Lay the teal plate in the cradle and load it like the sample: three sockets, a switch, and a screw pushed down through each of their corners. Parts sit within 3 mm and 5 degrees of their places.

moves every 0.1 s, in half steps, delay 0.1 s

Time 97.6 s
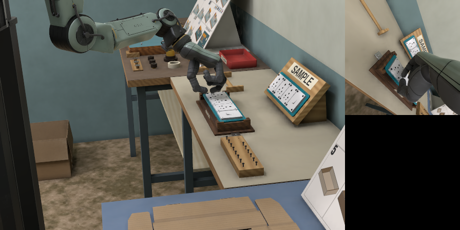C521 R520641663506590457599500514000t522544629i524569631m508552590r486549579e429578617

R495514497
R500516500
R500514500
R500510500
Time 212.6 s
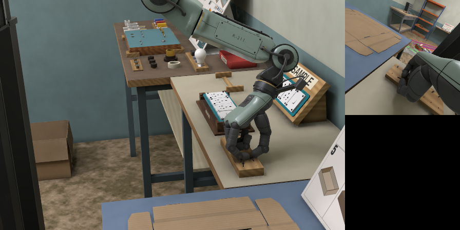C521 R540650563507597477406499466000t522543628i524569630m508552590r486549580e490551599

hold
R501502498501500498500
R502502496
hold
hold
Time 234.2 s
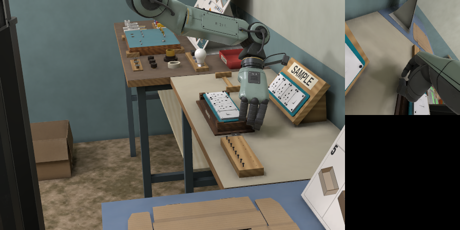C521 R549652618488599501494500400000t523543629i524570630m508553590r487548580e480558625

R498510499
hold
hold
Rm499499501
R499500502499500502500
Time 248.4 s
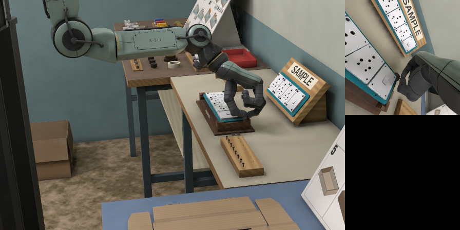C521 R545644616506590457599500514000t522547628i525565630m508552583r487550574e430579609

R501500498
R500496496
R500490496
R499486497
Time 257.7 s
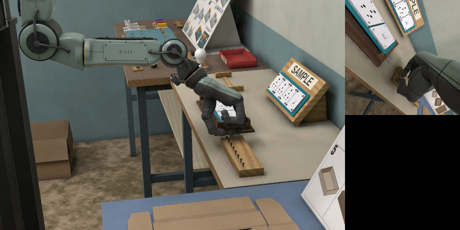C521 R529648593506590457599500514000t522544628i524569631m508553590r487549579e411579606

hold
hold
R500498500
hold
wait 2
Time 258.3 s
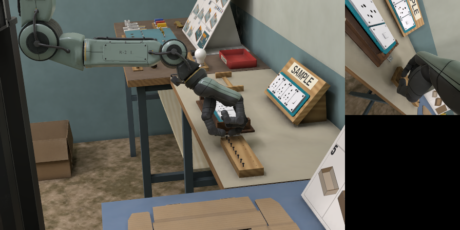C521 R529648593506590457599500514000t522544628i524569631m508553590r487549579e411579606

hold
R501502503
hold
R500500500
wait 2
Rt500501500i500498500
Rt500505500i501495500
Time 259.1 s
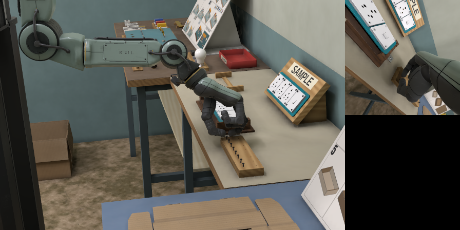C521 R529648593506590457599500514000t522544628i524569631m508553590r487549579e411579606

hold
Rt500504500i501495500
Rt500499500i500499499
Rt500500499i500498498m500500498r500500499
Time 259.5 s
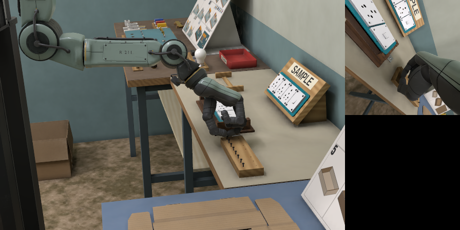C521 R529648593506590457599500514000t522547629i525565632m508553590r487549579e411579606

R500500500t500502499m500500497r500500497
R500492500m500500496
R501480503i500498500r500500498
R499466515r500500498
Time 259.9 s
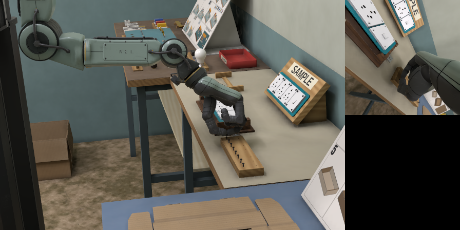C521 R529646593506590457599500514000t522547629i525565631m508553586r487549577e411579606

R497458534
R496470563
R495488589
R496496600
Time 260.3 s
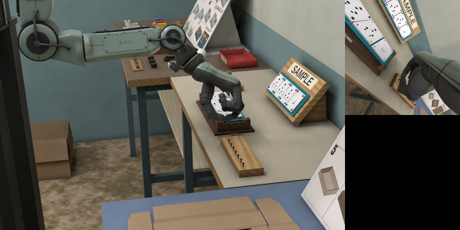C521 R528640603506590456599500514000t522547629i525565631m508553585r487549575e410579605

R496498600
R496498600
R494498599
R493498601
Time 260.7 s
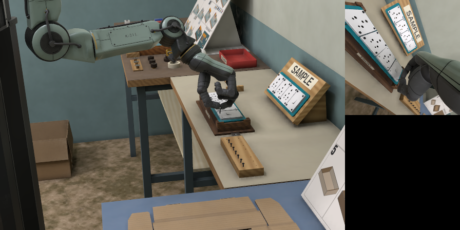C521 R526639628506589456599500514000t522547629i525565631m508553585r487549575e417579605

R495500598
R497504579
R498510555
R498508528
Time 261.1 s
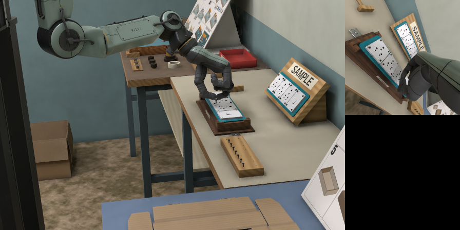C521 R525640645506589456599500514000t522547629i525565631m508553585r487549575e424579610

R500502509
hold
hold
R499502502
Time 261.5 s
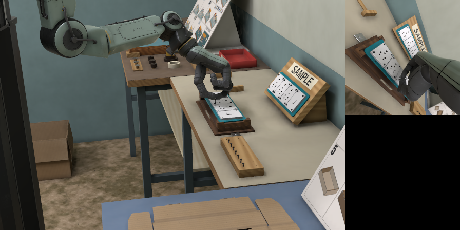C521 R525640646506590456599500514000t522547629i525565631m508553585r487549575e425579610

R501504503
R501504503
R503504499
R501504498
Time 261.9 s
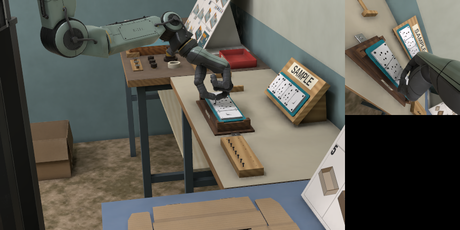C521 R526641647506590456599500514000t522547629i525565631m508553585r487549575e425579611

R501504498
R500506500
R501506498
R500504496
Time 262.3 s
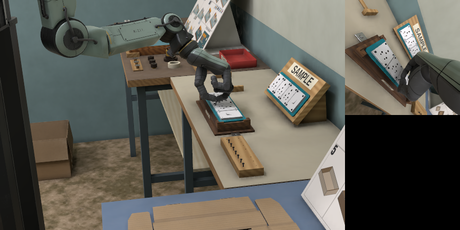C521 R526642646506590457599500514000t522547629i525565631m508553585r487549575e425579611

R501504494
R500502496
hold
R499500502
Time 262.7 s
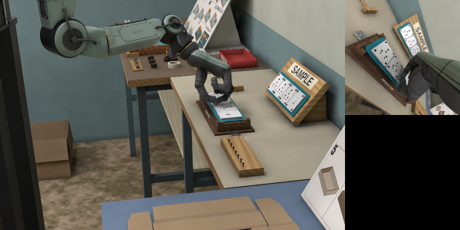C521 R526643645506590457599500514000t522547629i525565631m508553585r487549575e425579610

R500502504
R500504504
R499504502
hold
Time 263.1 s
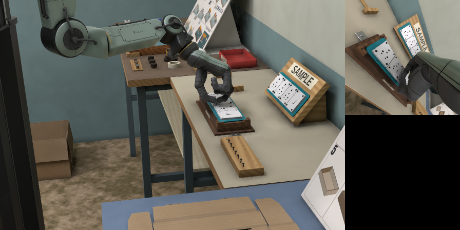C521 R526643646506590457599500514000t522547629i525565631m508553585r487549575e425579611

hold
Rt500501499i500499499
Rt499500500i500499500
Rt500499500i500501500
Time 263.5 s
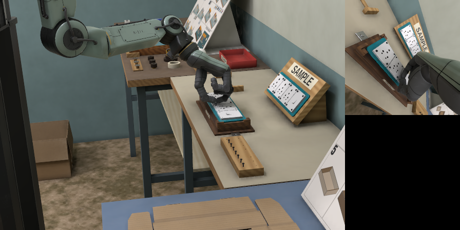C521 R526643646506590457599500514000t522547629i525565631m508553585r487549575e425579611

Rt500499500
Rt501498500i500503500m500500501r500500501
Rt500497500i499505500m500500502r500500503
Rt500498500m500500502r500500503
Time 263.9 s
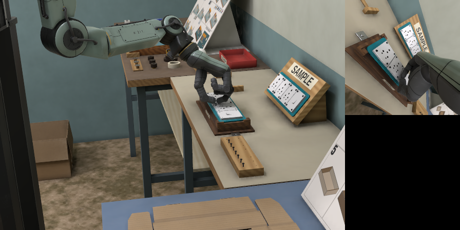C521 R526643646506590457599500514000t522545629i525567631m508553586r487549576e425579611

Rm500500502r500500503
R500496500i500500499m499500502
R500488500
R496486498m500500501r500500501
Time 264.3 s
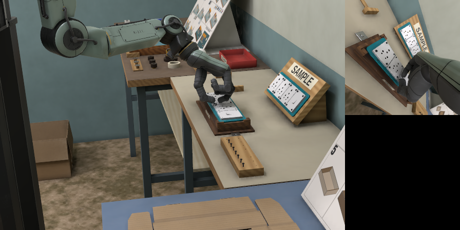C521 R526642646506590457599500514000t522543629i524569631m508553589r487549579e425579610

R490490497
R486496497
R484500497
R487508496
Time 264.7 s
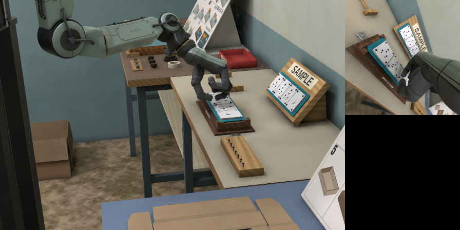C521 R523641646506590457599500514000t522543629i524569630m508553589r487549580e424579609

R492516498
R498516499
R502514501
R500510500
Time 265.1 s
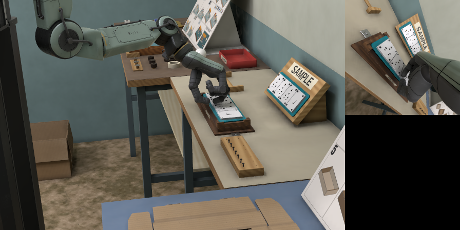C521 R522644645506590457599500514000t522543629i524569630m508553589r487549580e423579608

hold
R499498497
R499492497i500500501
R502486483i500500501
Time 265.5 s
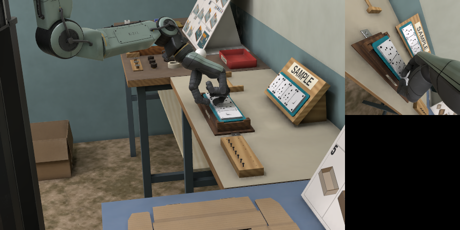C521 R522644645506590457599500514000t522543629i524569630m508553589r487549580e423579608

R506484456
R508488428
R512494408
R512500397
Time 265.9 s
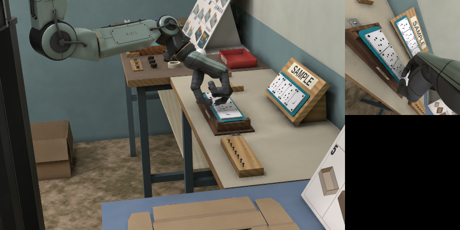C521 R524641631506590457599500514000t522543629i524569631m508553589r487549580e417579605

R513502395
R514502398
R512502397
R513500395
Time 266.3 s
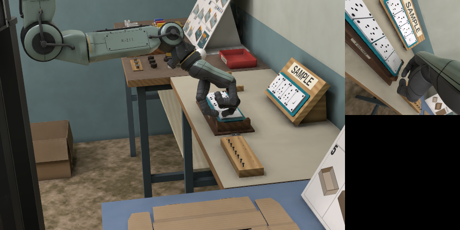C521 R527642608505590457599501514000t522543629i524569631m508553589r487549580e411579604

R513502395
R512506408
R509512431
R506512456
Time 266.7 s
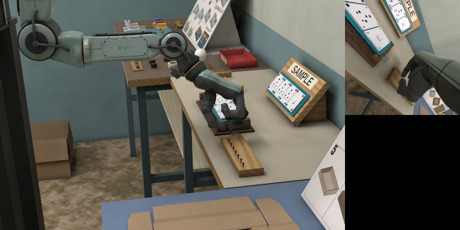C521 R529643589506590457599500514000t522543629i524569631m508553589r487549580e411579607

R503508481
hold
hold
hold
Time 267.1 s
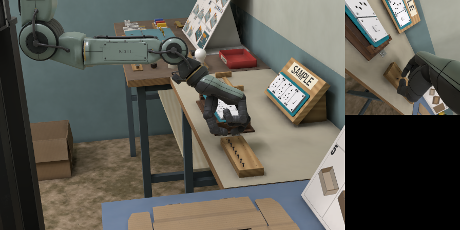C521 R529644586506590457599500514000t522543629i524569631m508553589r487549580e412579607

hold
R499510502
R500518504
R501516503
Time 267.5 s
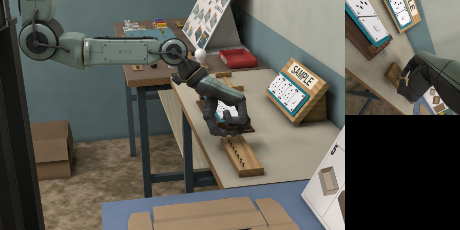C521 R529646586506590457599500514000t522543629i524569631m508553589r487549580e412579607

R500510500
R500506500
hold
hold
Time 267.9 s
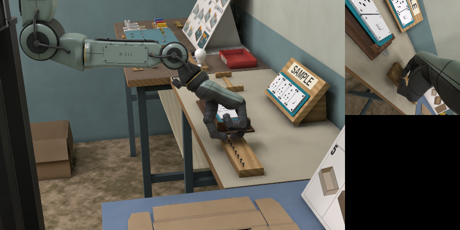C521 R529648587506590457599500514000t522543629i524569631m508553589r487549580e412579607

Rt500502500i500498500
Rt501505500i501495500
Ri501495500
Rt500505500i500495500
Rt500501499i500499499r500500499
Ri500499498m500500498r500500498
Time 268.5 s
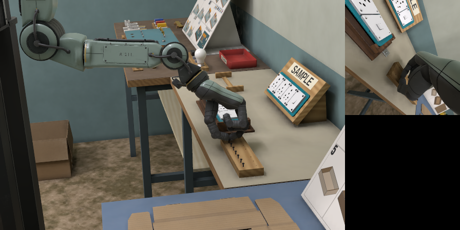C521 R529648587506590457599500514000t522547630i525565632m508553589r487549580e412579607

R500500500m500500497r500500497
R500492500t500502499i500498499m500500497r500500497
R499480502m500500498
R500466513
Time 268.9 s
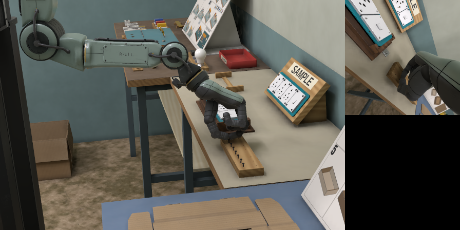C521 R529647587506590457599500514000t522547629i525565631m508553586r487549577e412579607

R498458530
R496470558
R496488585500500500500
R495498596
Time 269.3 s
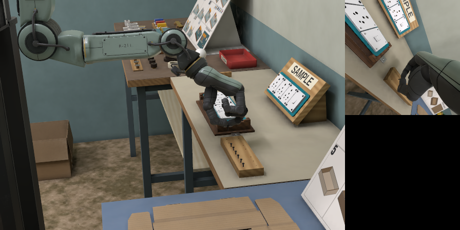C521 R529640594506590457599500514000t522547629i525565631m508553586r487549576e411579606

R495498596
R495498596
R495498596
R495498596
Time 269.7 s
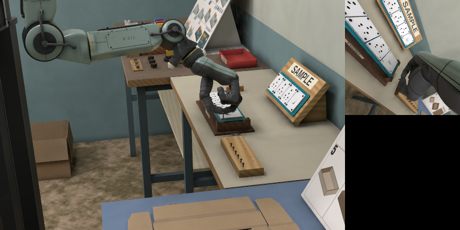C521 R528639617507590456599499514000t522547629i525565631m508553585r487549576e415579605

R496498594
R497504574
R498510550
R498510526
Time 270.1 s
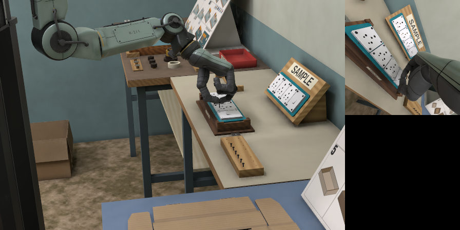C521 R527639634507589456599499514000t522547629i525565631m508553585r487549576e420579607

hold
hold
R501500498502500501500
R500500500
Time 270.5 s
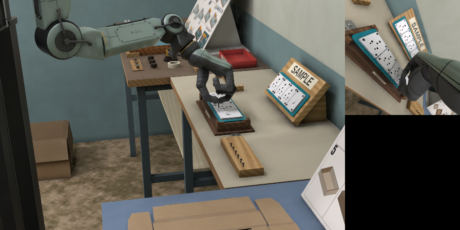C521 R527640637506590456599500514000t522547629i525565631m508553585r487549576e422579608

hold
R500500496
R497500492
R497502492
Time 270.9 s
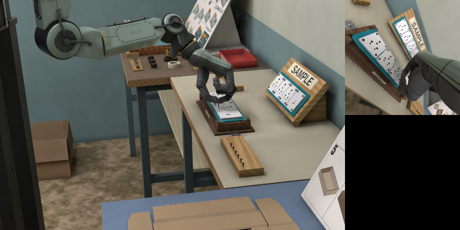C521 R527640637506590457599500514000t522547629i525565631m508553585r487549576e422579608

R498502495
R500504496
R501504498
R501504498
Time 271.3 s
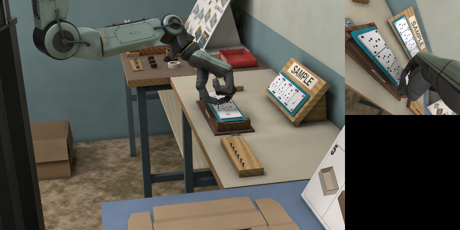C521 R526641636506590457599500514000t522547629i525565631m508553585r487549576e421579607

R501504498
R501504498
R501504498
R501504498
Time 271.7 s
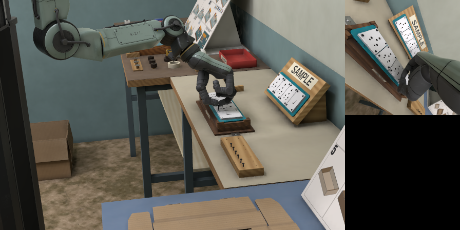C521 R527642635506590457599500514000t522547629i525565631m508553585r487549576e421579607

R501504498
R500506500
R500506500
R500504500
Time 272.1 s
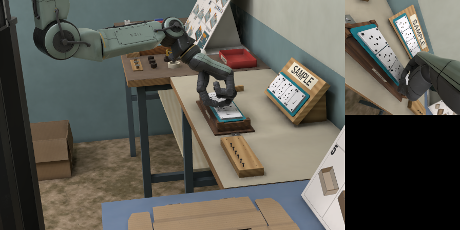C521 R527643635506590457599500514000t522547629i525565631m508553585r487549576e421579607

hold
hold
Rm500500499r500500499
Rt500501500i500499500r500500499
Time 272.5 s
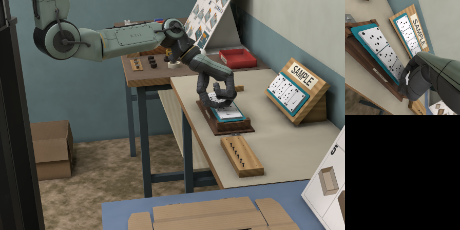C521 R527643635506590457599500514000t522547629i525565631m508553585r487549576e421579607

Rt500499500i500501500m500500501r500500501
Rm500500501r500500501
Rt500498500i500502500
Rt500497500i499504500m500500502r500500502
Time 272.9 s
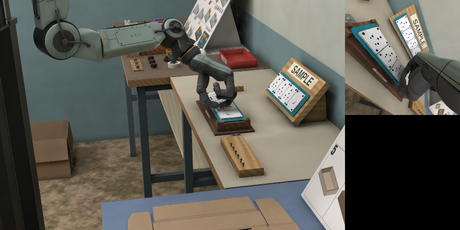C521 R527643635506590457599500514000t522546629i525566631m508553586r487549576e421579607

Rr500500503
Ri500502500m500500502
Rm500500502
R500492500r500500501
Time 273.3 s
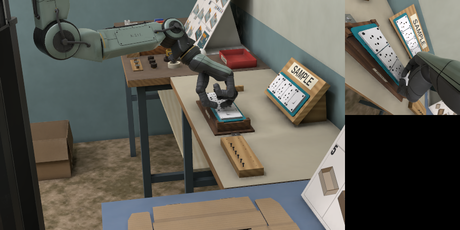C521 R527643635506590457599500514000t522544629i524569631m508553588r487549579e421579607

R498486499
R495488497
R488494497
R486498497
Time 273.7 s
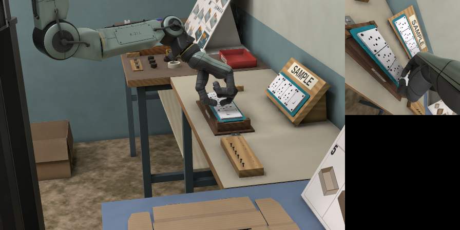C521 R526641635506590457599500514000t522543629i525569631m508553589r487548580e420579606

R486504497
R492510498
R497516501
R500516500
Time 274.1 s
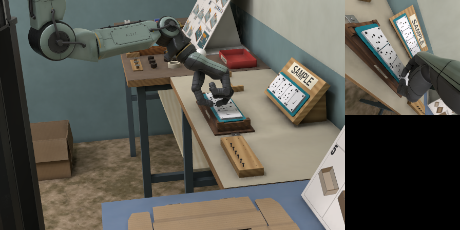C521 R524642634506590457599500514000t522543629i525569631m508553589r487548580e418579605

R500512500
R500506500
hold
R499496497
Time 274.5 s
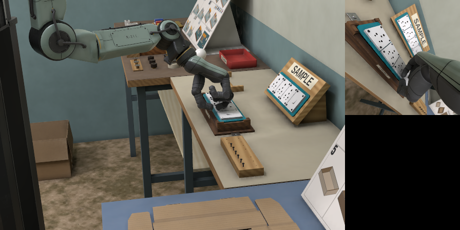C521 R524644635506590457599500514000t522543629i525569630m508553589r487548580e419579606

R501488494i499501501
R504484473
R506486447
R508492424
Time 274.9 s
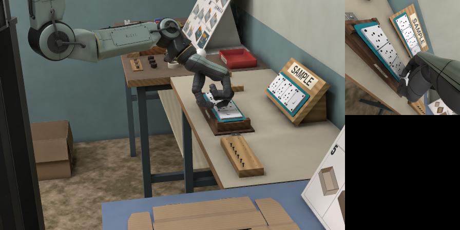C521 R524642632506590457599500514000t522543629i524569631m508553589r487548580e418579605

R511498410
R512500403
R512502403
R513502404
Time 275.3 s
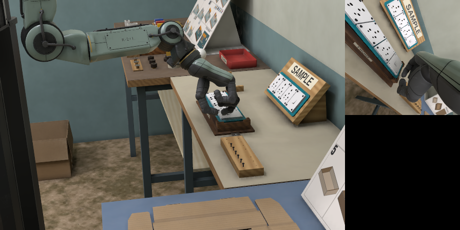C521 R526641613506590457599501514000t522543629i524570631m508553589r487548580e412579604

R512502403
R512502403
R512504408
R509508427496500498500
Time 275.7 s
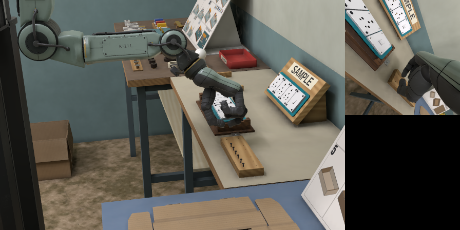C521 R529642590506590458599500514000t522543629i524570631m508553589r487548580e412579607

R507514450
R503510475
R502502492
hold
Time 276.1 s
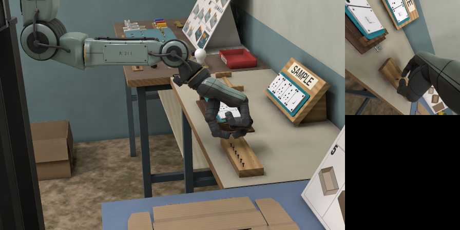C521 R530644580506590457599500514000t522543629i524570631m508553589r487548580e413579608

hold
R499510502
R498520504
R501518503
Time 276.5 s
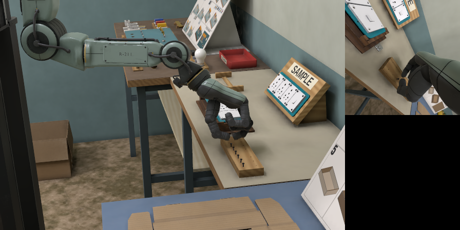C521 R530645580506590456599500514000t522543629i524570631m508553589r487548580e413579608

R502510501
R500506500
hold
hold
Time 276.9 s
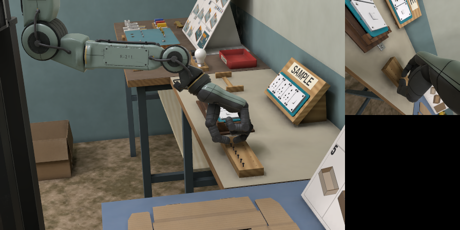C521 R530648581506590456599500514000t522543629i524570631m508553589r487548580e414579607

hold
Rt500504500i500496500
Rt501505500i501494500
Rt500505500
Rt500500499i500499499
Rt500501498i500498498m500500499r500500498
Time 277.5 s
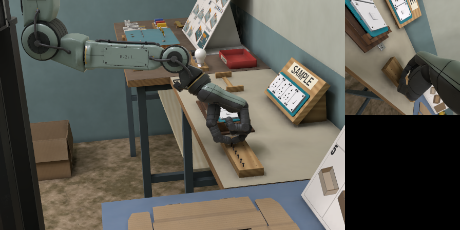C521 R530648581506590456599500514000t522547630i525565632m508553589r487548580e414579607

Rm500500497r500500497
R500496500r500500497
R500486500m500499497
R500474509r500500498
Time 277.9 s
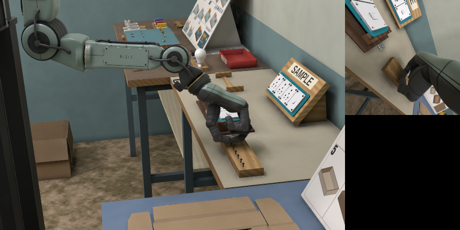C521 R530647581506590456599500514000t522547628i525565631m508553586r487549577e413579607

R501460525
R504462551502500501500
R508480580
R510494598
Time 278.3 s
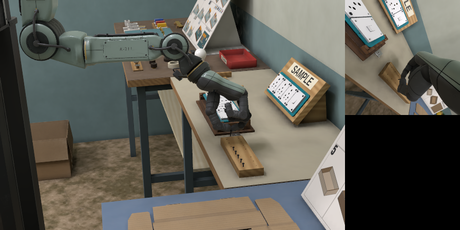C521 R531640589506590457599500514000t522547628i525565631m508552585r487549575e413579606

R510498603
R510498603
R510498603
R509498605
